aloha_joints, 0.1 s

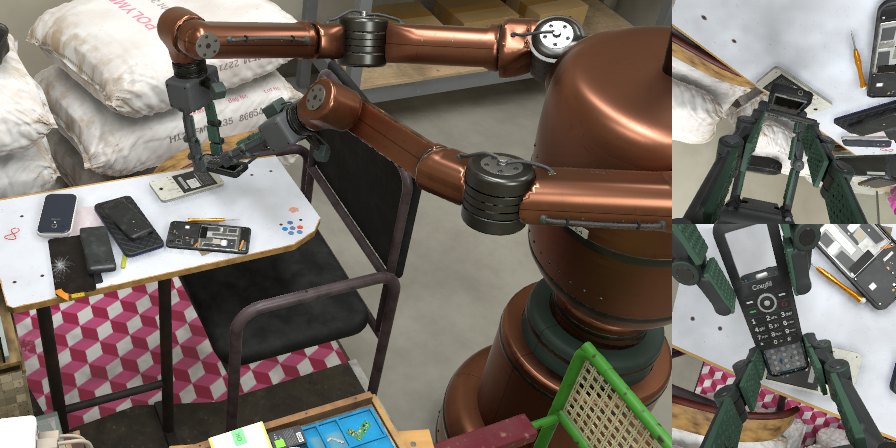R joints 73 54 -36 52 78 -107 65, 729 -466 81, -14 18 -97, 82 58 -1, 46. L joints 103 0 -84 64 60 -42 45, 687 -405 126, 41 -58 -70, 82 57 1, 46. Torso joints 228. Camera 1178 868 1116, -38 -66 -65, -90 41 11
[1.801, 0.007, -1.460, 1.116, 1.054, -0.739, 0.790, 0.33, 1.274, 0.940, -0.621, 0.914, 1.369, -1.870, 1.130, 0.33, 0.228]

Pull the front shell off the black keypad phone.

[1.792, 0.137, -1.459, 1.347, 0.989, -0.793, 0.899, 0.27, 1.273, 0.943, -0.618, 0.919, 1.371, -1.870, 1.132, 0.27, 0.228]
